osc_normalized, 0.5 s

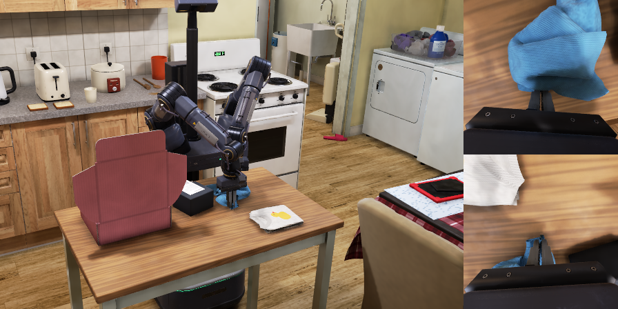R 561 -110 16, 0 1 -100, 0 -100 -1, 4. L 418 -15 16, 0 -1 -100, -36 -93 1, 3. Base. Camera 2046 -980 943, -80 47 -38, 49 87 3

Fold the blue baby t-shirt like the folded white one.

[0.013, 0.003, 0.079, -0.003, -0.011, -0.042, 0.99, -0.027, 0.014, 0.073, -0.005, -0.004, -0.015, 1.00, 0.000, 0.000, 0.000]
